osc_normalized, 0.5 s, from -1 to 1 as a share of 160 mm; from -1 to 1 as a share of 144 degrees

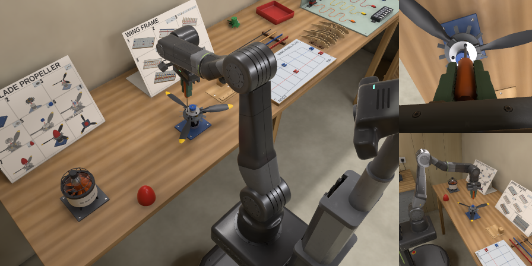R 529 -105 200, 0 0 -100, 98 -19 0, 20. Base. Camera -211 548 1068, 48 -47 -75, -70 -72 0

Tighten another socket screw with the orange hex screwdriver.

[-0.004, -0.005, -0.020, 0.000, 0.000, 0.351, 1.00, 0.000, 0.000, 0.000]
